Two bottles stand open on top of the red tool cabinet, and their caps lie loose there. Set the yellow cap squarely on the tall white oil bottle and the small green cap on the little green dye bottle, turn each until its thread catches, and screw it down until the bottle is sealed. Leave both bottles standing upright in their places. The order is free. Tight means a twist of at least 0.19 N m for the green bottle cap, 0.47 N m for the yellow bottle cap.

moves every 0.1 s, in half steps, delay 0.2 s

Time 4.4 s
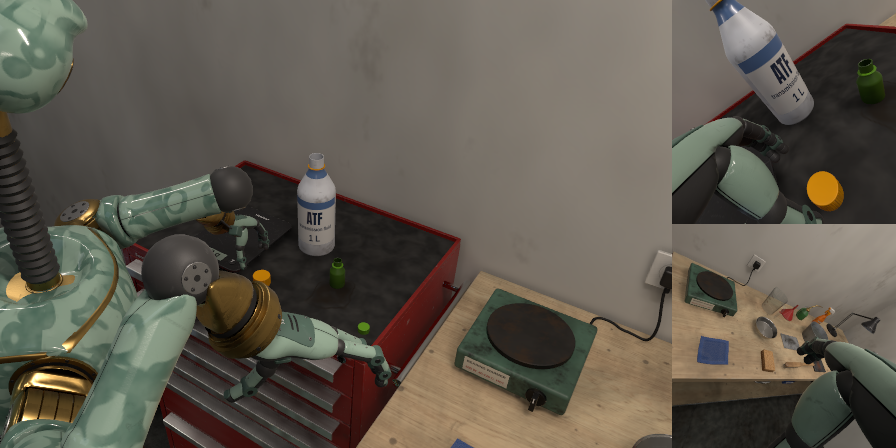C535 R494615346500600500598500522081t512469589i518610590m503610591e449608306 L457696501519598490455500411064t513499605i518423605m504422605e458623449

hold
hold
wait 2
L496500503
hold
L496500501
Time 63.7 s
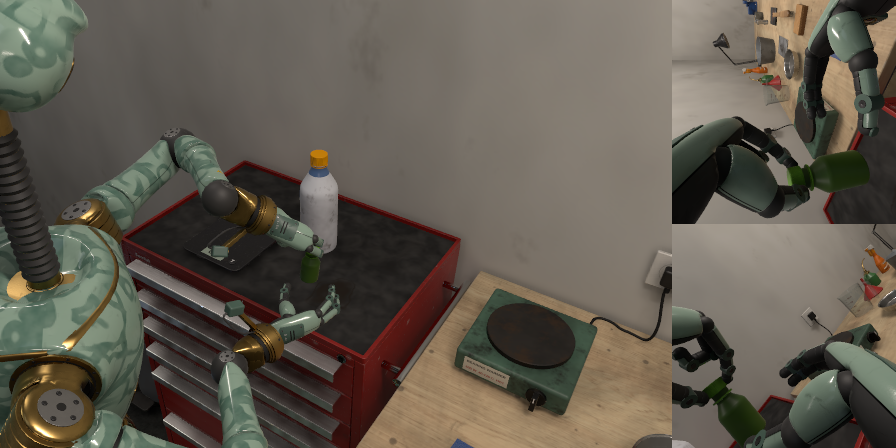C535 R490671445510500600600500490064t513501605i518577606m504577605e471669351 L490658458532573560411503545009t514476604i518448606m506462553e428628490

R500500555t500504500i500496500m500495500
R501500553t500504500i500496500m500495500
R499500531t500504500i500496500m500495500
Rt500504500i500496500m500495500
Rt500504500i500496500m500495500
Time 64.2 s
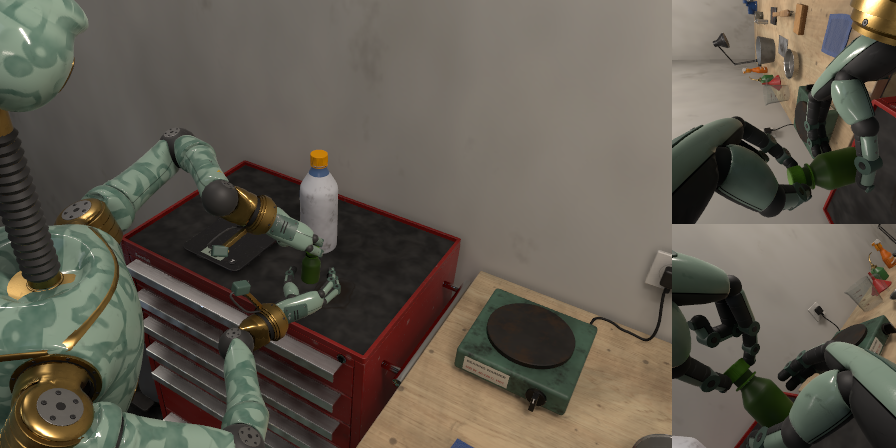C535 R490671458510500600600500490052t513506605i517572606m504570605e469668363 L490658459532573560411503545009t516476605i517448606m506462553e428628490

Rt500504500i500496500m500495500
R497498496t500504500i500495500m500495500
Rt500504500i500495500m500495500
Rt500504500i500494500m500495500
Rt500504500i500494500m500495500
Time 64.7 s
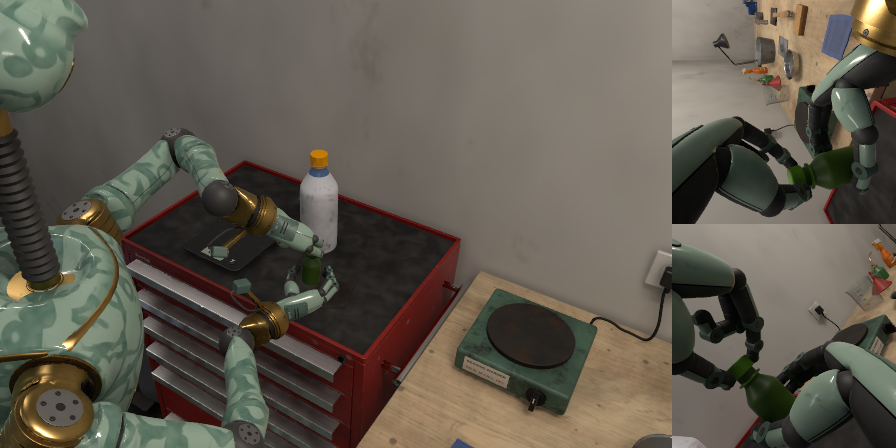C535 R490671458510500600600500490040t513512605i517565606m504562605e469668364 L490658458532573560411503545009t516476605i517448606m506462553e428628490

Rt500504500i500494500m500495500 Lt504479492
Rt500505500i500494500m500495500
Rt500500499i500494500m499500500
Rt501513497i500492497m500496498
Rt502527492i500484494m500492496
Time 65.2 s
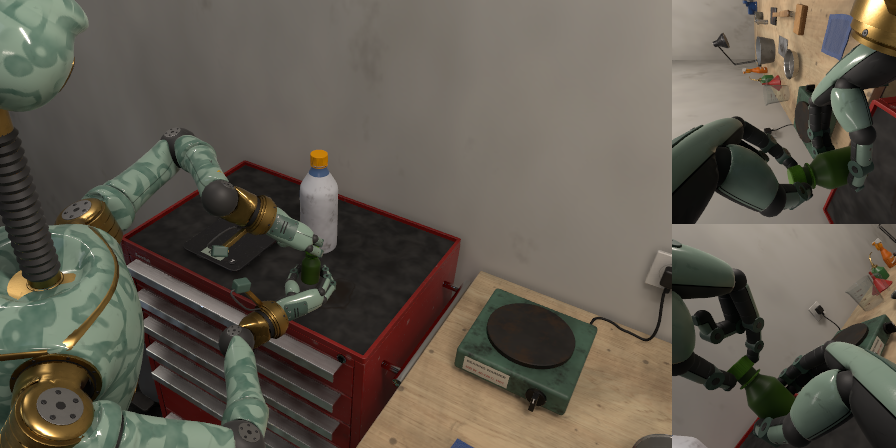C535 R490671458510500600600500490029t513515605i517557606m504557606e469668364 L490658458532573560411503545009t517476604i517448606m506462553e428628490

Rt504537486i499478490m501488495
Rt504535487i499478491
Ri500477491m500488496
Rt504534486m500488496 L497498496500502500500t503481494i499519492
L495498497500518500500
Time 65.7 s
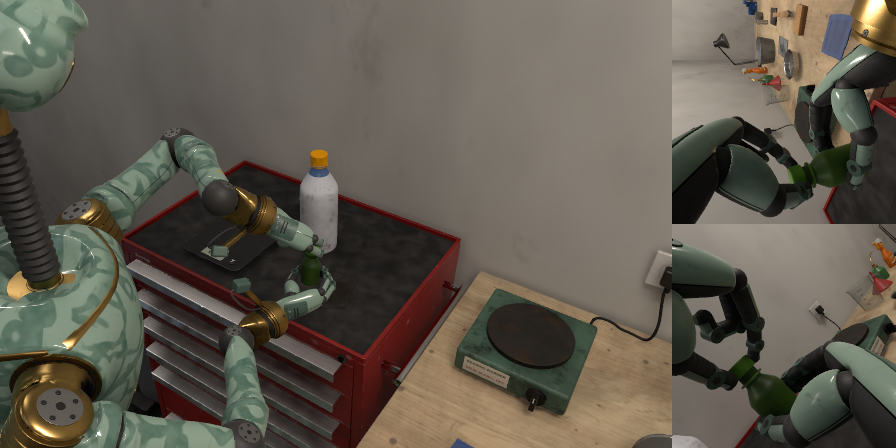C535 R490671458510500600600500490025t513518604i516556605m504555604e469668364 L490658458532573560411503545009t517476604i517447606m506462553e428628490

L493500497500540500500t502483494i499517493
L492502501500562502500t501483495i500515494
L491502504500576502500
L492500503500578500500t500484495i502514495
L496500503498574498500i502513495
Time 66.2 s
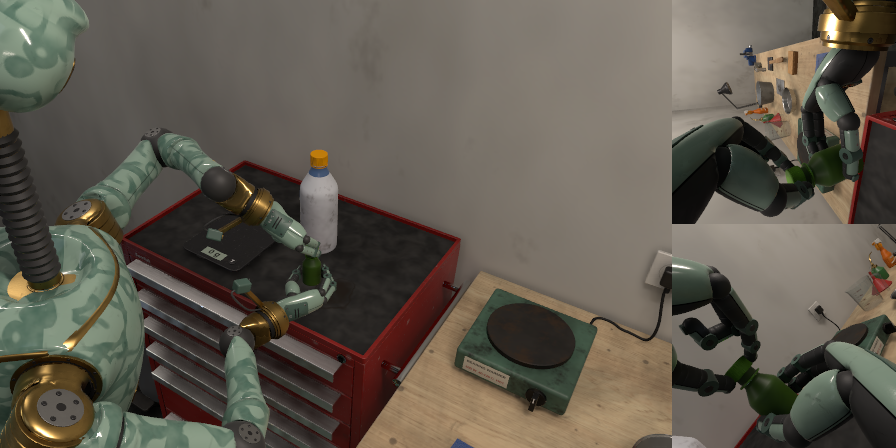C535 R491671458510500600600500490025t512519604i520556605m503556605e469668364 L490659458550574545432501573009t518477604i513448605m506462553e417630494

L498500502498570498500
L500500502500572498500t499485496
L500500502500576500500t498485496
L500500502500580500500
L498500500498586500500t497486496i502515495e584510483
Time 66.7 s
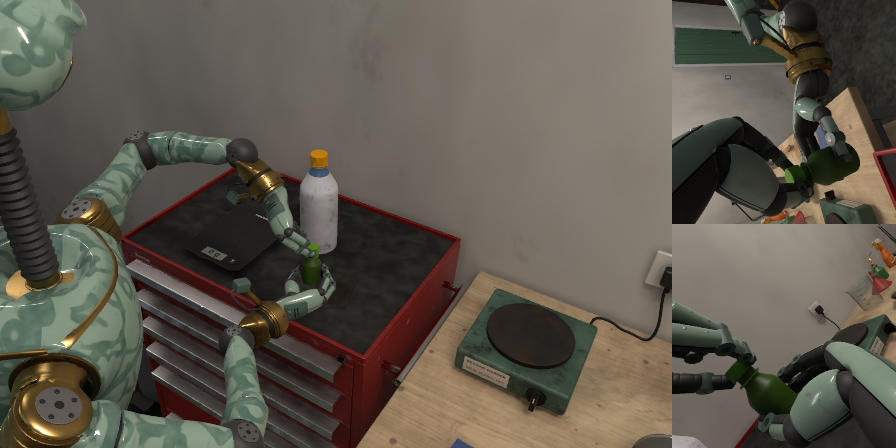C535 R490671458510500600600500490025t513519604i520556605m503556605e469668364 L489659459567574507487502599009t519476604i513447605m506462553e409633496

L498500500498588500500
L500502500500582500500
L502500498500572500500
L499500496500560500500
L495500493500536502500t497487496
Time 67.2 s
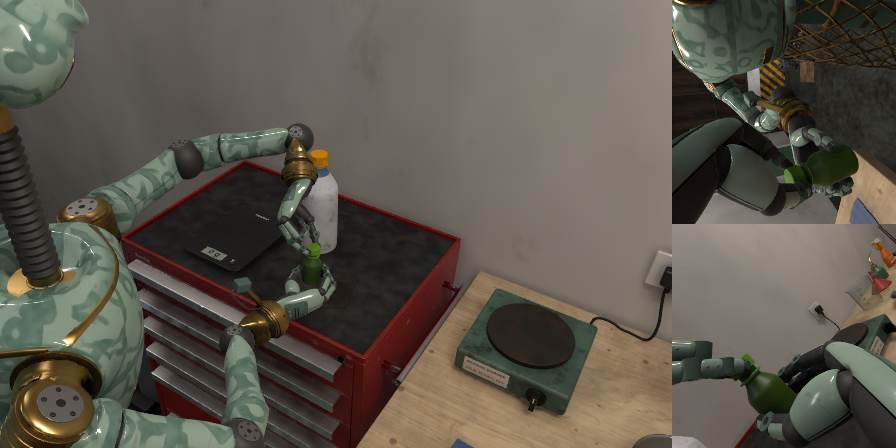C535 R491671458510500600600500490025t514519604i520556605m503556605e469668364 L490659460551573454565502576009t517475604i513446605m506462553e429634490

Ri497476490m501487495
hold
hold
Lt498490497i502512496
Lt499497499i500504499
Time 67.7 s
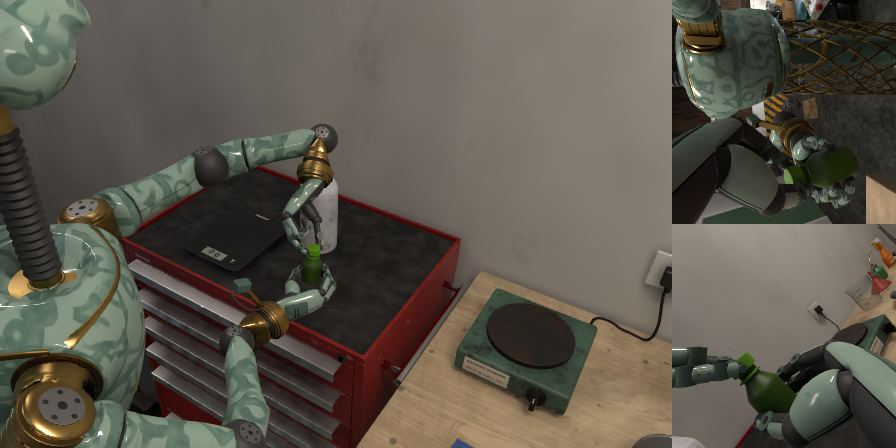C535 R491671458510500600600500490025t515519604i522556605m505556605e469668364 L490659460539573444580503560009t516475604i513446605m506462553e441632481

Lt500501500i500499500
Ri495475489 Lt500503500i500499500
Lt500504500i500498500
Lt500505500i500497500
Ri501477491 Lt498509500i500491500m500501504
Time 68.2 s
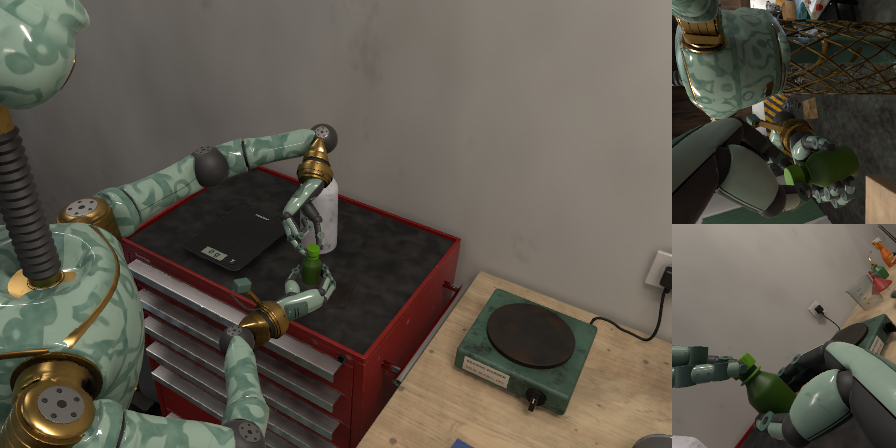C535 R491671458510500600600500490025t515519604i520556605m505556605e469668364 L490659460539573444580503560012t516477604i512443606m506462553e442632481

Lm500500505
Lt497505500m500500505
Lm500500505
Rt500533486
Lm499501503
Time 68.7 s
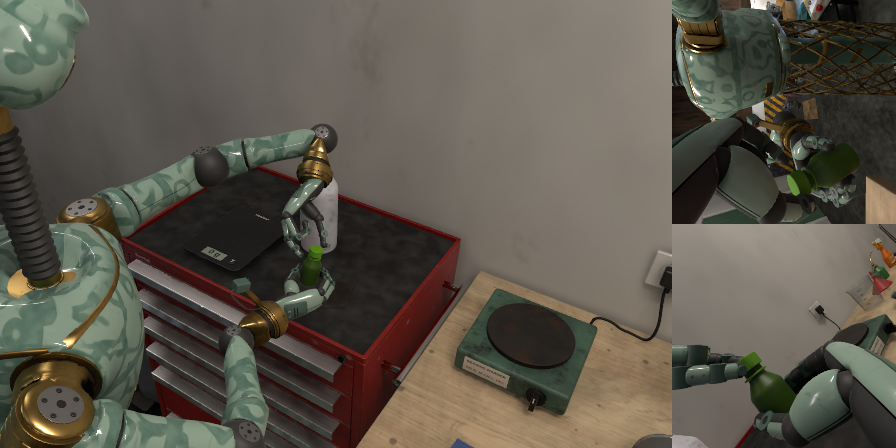C535 R490671458510500600600500490024t515519604i512556605m503554605e469668364 L490659460539573444580503560025t514486604i512434606m506463558e442632481

Rt499533487
hold
L493500493502498500500m500500501
L493500493502480500500
L490500492500460498500
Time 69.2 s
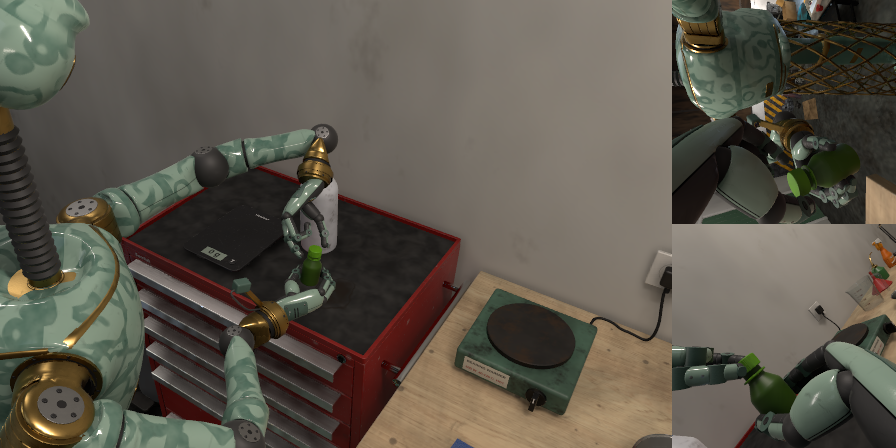C535 R490671458510500600600500490024t514519604i513556605m504555605e469668364 L490659459539573444580503560025t513487604i512434606m505464562e442632481

Rt499533487 L488500490500440498500
L488498490500426500500
L490498488500418500500
L494500487500416500500
L498500486500418500500
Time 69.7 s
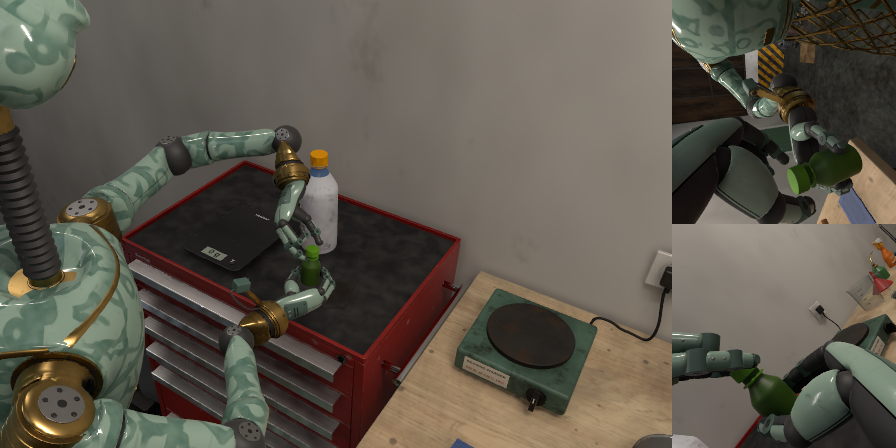C535 R490671459509500600600500491024t510519604i513556605m504555605e469668364 L489659459561574471541502591026t513487604i512434606m505464562e423633493

L501500486500420500500
R501500496 L501500486498424500500e482498501
Rt505534487m500487494 L500498488498430500500e502500500
L502498489500430500500
L505500491500424500500
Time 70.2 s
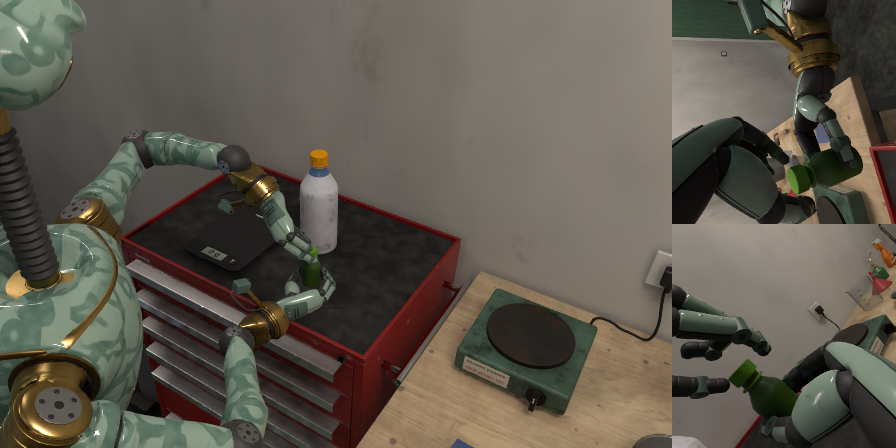C535 R491671458510500600600500490024t509519604i513555605m504556605e469668364 L489659458564574521468501595026t513487604i512434606m505464562e408632496

L505498491500422498500
L506496491499424496500
L505496493499434496500
L501498496499462496500
hold
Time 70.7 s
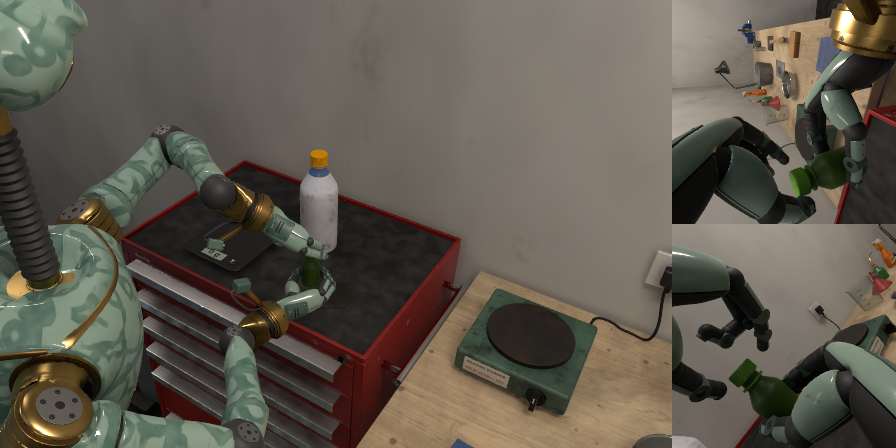C535 R491671458510500600600500490024t509518604i513555605m503555605e469668364 L490659457540573555418501558026t513487604i512434606m505464562e423627492

L494500499500498500500
Rt506534487i503477491
hold
R499498496502500500500 L499500496t499495500i500506499
R501500496508500499500 L499504496
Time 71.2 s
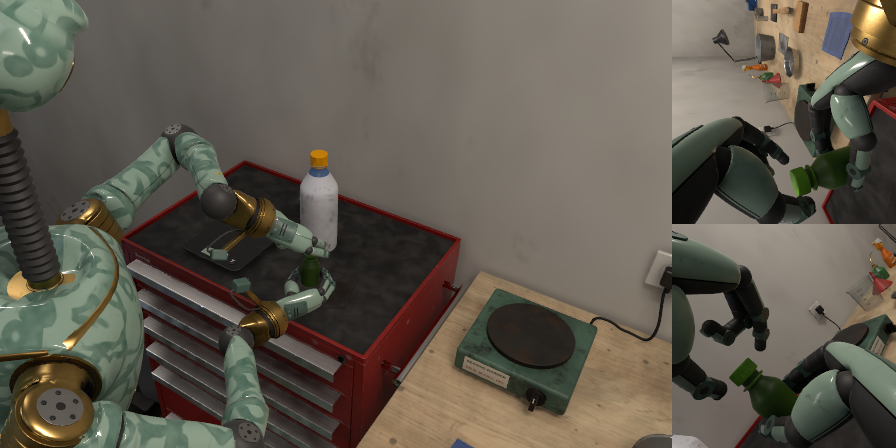C535 R490671458510500600600500490024t509518604i513555605m503555605e469668364 L490659458531573561410503543026t513487604i512434606m505464562e429625489

R500502500512500498500 L498506498t500496500i500505500
R498502502512500500500 L496506501t500496500i500504500
R496500501510500500500 Li500504500
R496498499506500499500 Lt500496500i500505500
Lt500496500i500504500
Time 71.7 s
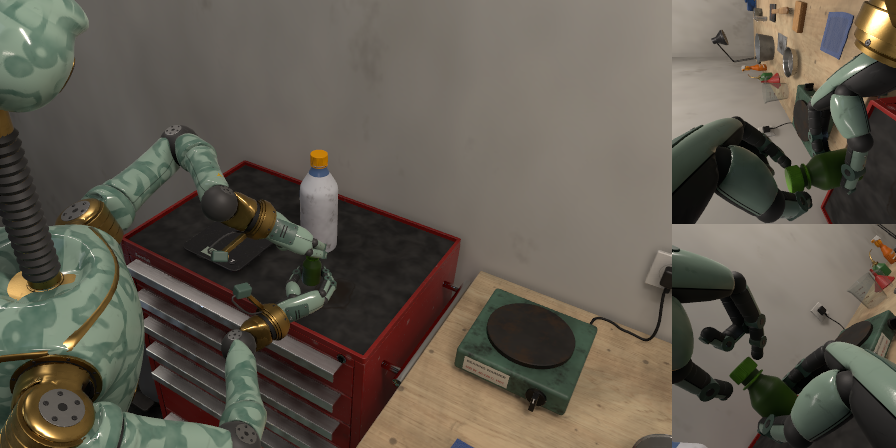C535 R491671459510493599600500490024t511518604i513555605m503555605e468670365 L490660458531573561410503543018t512482604i513440605m505464562e428626489

Lt500496500i500505500
Lt500496500i500501500
Lt500501500i500501500
Lt500495498i501507498m500500499
Lt501489497i502513496m500500497
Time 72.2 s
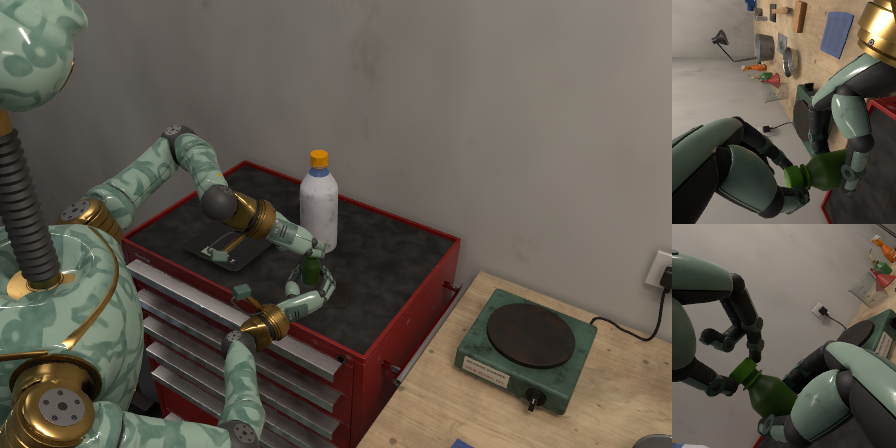C535 R491671459510490599600500490024t511518604i513555605m503555605e467670365 L490660458531573561410503543011t513477605i512443606m505464562e428626489

Lt501486496i502515495
R497500496 Lm500500497
Lm500500497
R499500496500498500500 L497500496500504500500
R499498496500494500500 L495498497500520500500m500500497
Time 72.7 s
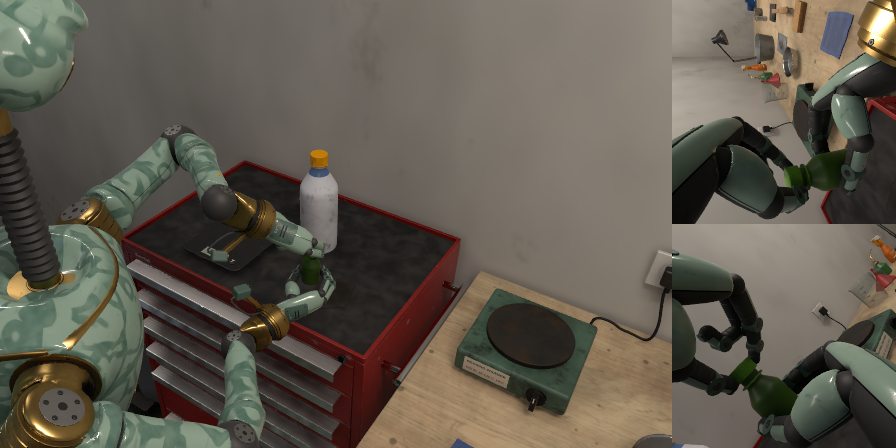C535 R490671459510490599600499490024t511518604i513555605m503555605e467670365 L490660458531573561410503543009t513476604i513446605m505464559e428626489

R499498496500488500500 L493500497500540502500
R500500498500482500500e508496486 L490502502500562502500
R500500498500478500500 L491502504498576502500m500500498
R500498498500476500500 L491500504498576500500
R501496496502478500500 L494498503500572498500
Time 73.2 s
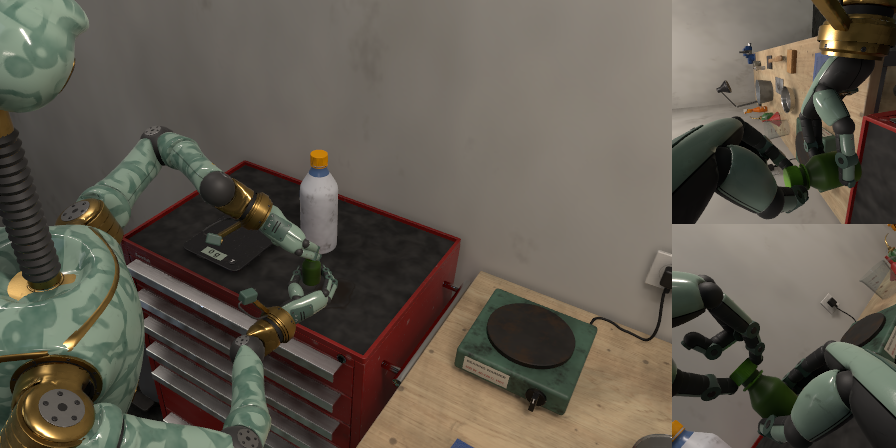C535 R491671459501490600600499499024t510518604i513555605m503555605e468669363 L489660458546574550426501567009t513476604i513445605m505463556e417629494

R503498495502480502500 L498500502502568498500m500499499
R501498496500478500500 L500500500502568500500
R501496496500478500500 L500500500500572500500
R499496496500476500500 L498500502500578498500e550508495
R497498496500476500500t504534486i503476490 L496500503500580498500
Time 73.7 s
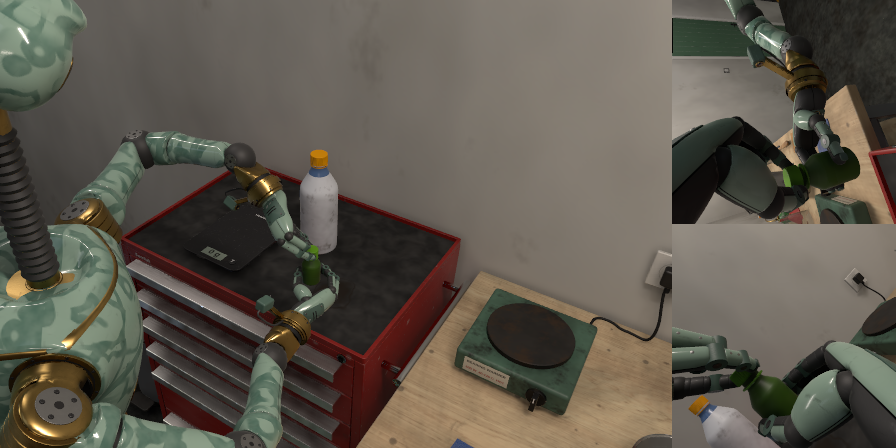C535 R490671460478490597597499522024t510518604i513555605m503555605e471667359 L489660459567574505490502599009t513476604i513445605m505463553e408632496

R498500498500476500500 L498500500500576498500
R498498498500476500500i501478491 L500498498500564498500
R495496497500474500500i496483493 L499500496502548500500
R493496495502474500500t505534486i494485494m500487494 L497500496502538500500
R491496495502474500500 L495500497502534500500
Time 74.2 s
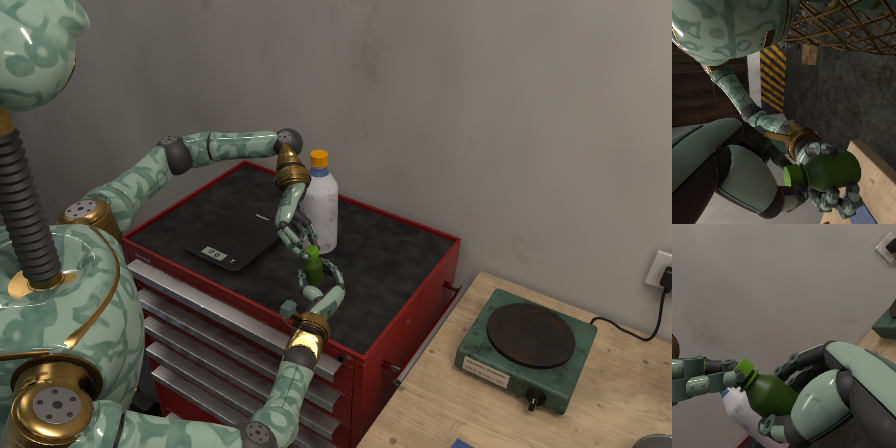C535 R491672460457490590590500543024t510519604i524554605m504555605e473663360 L490660459557573462553503585009t514475604i512445605m505463553e424633492

R491496497500474500500i496482493 L495500497502534502500
R495496497500476500500 L498502498502532502500t498490497i502514496m500500499
R497498496500482500500t502519492i498484494m500492498 L497502496502526500500i502513496
R495498495500490500500t500502501i499491497m500498501 L495500495500514500500t499495499i501508498
Rt500495504i499495500m500500503 Lt500495499i501506498
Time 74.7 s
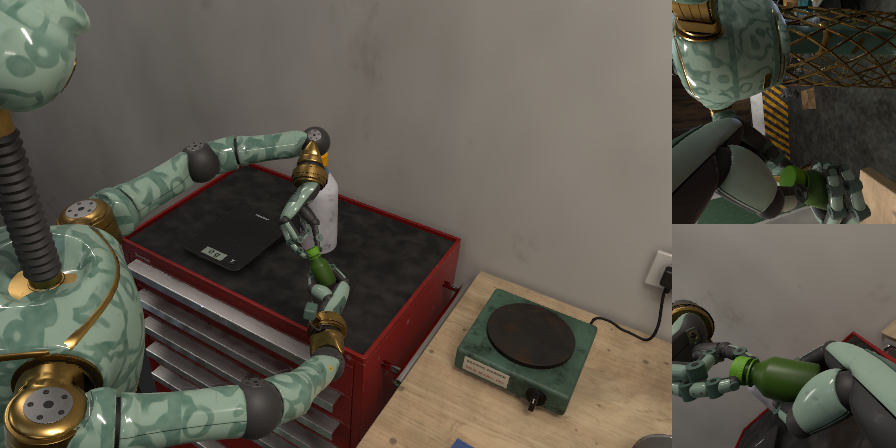C535 R491672460437490577578500563000t512541597i518545602m504545600e475653369 L490660460542573447577503564009t513476604i513445605m505462553e437632485

Rt501497503m500500502 Li501506499m500500501
Rt501501501i499495499m500498501 L493500493502500500500
Rt502505499i499494498m500497500
Rt502507498i499494498
R493496493m500498499 L493500493
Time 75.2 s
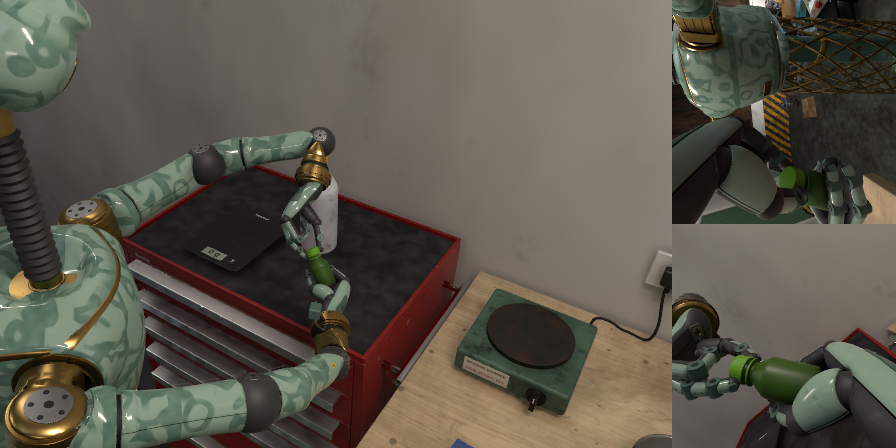C535 R490672460435490576576500565000t511534602i518542603m503544603e474653371 L490660459540573445579503561010t512477604i513445605m505463553e440632483

R491496494i500493498 L490502492
hold
hold
Rt503507498m501498500 Lt502493499i501508498
Lt503491498i502510497
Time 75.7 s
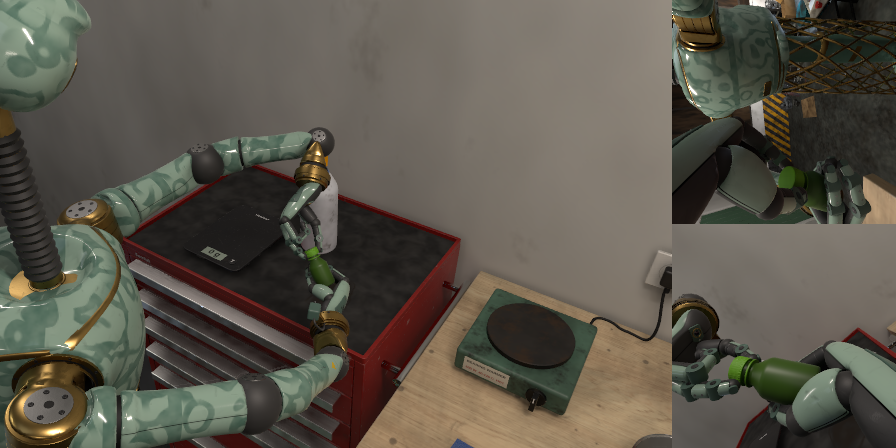C535 R490671460435490576576500565000t511535602i519542604m503542603e474653370 L489660459540573445579503561010t511477604i513445605m505463553e439632483

R493498495 Lt503490497i502512496
R491498497 Lt503488497i502513496
R488500500 Lt503487496i502514495m500500499
R485502505
R481502507
R481502507t504511496i498491496m500497498
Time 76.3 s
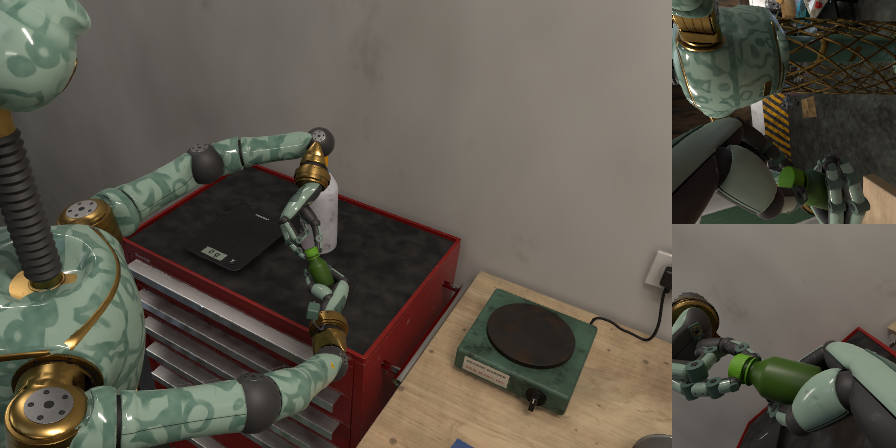C535 R489672460435490576576500565000t512534602i519542604m504542604e474653371 L489660459540573445579503561009t512476604i513446605m505463553e439632483

R481500507t504514495i498490495m500496498
R481498507t505517492i498488493m500495497
R483496505t505520491i498486492m500495497
R485496505t505522488i498485491m500494496
R488496502t506523487i498483490
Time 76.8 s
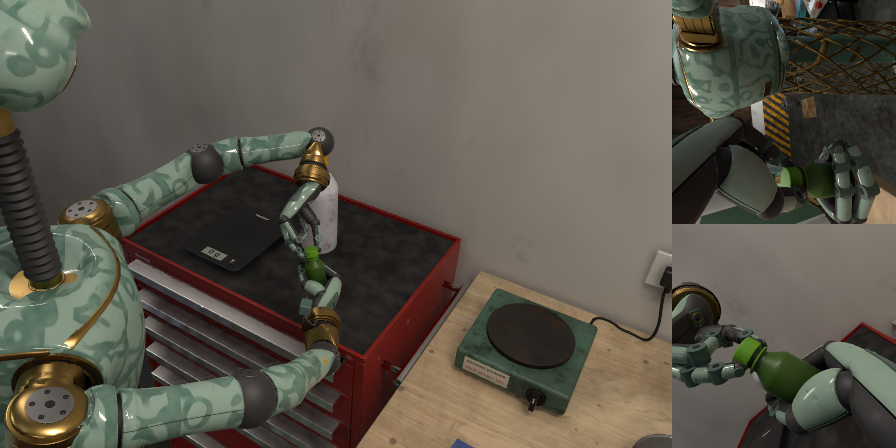C535 R486673464435490576576500565000t512535602i518540603m504540603e472654373 L489660459540573445579503561009t512475604i513446605m505463552e439632483

Rt506523487i498482489m500493496
Rt506522488
Ri498482490
Rt506521490i498483491
Rt503510496i499492496m500497498
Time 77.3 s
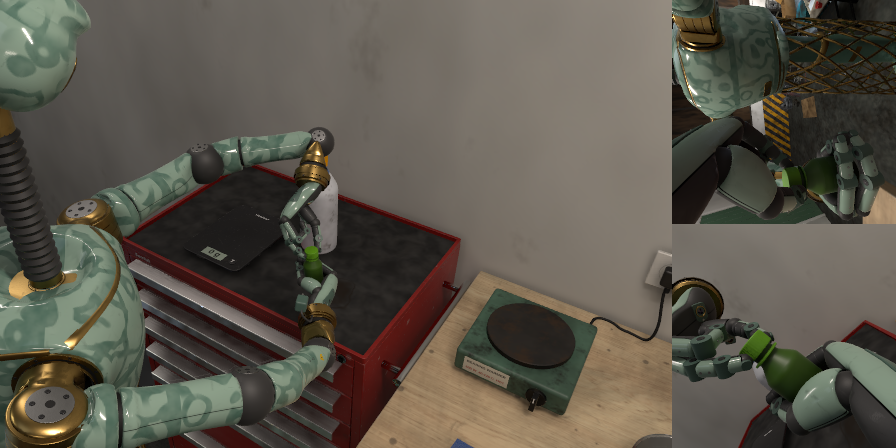C535 R485673465435489575576500565000t511538601i518540603m504540603e471654375 L489660459540573445579503561009t512475604i513446605m505463552e439632483

Rt500500499i500500499m500501500
Rt500499499i500502499m500502500 Lt504488497
Rt500498500i500502500m500503500
Rt500497500i500503500m500504500 Lt503489498i501511497
Rt500490502i501510501m500512501 Lt501493499i500506499
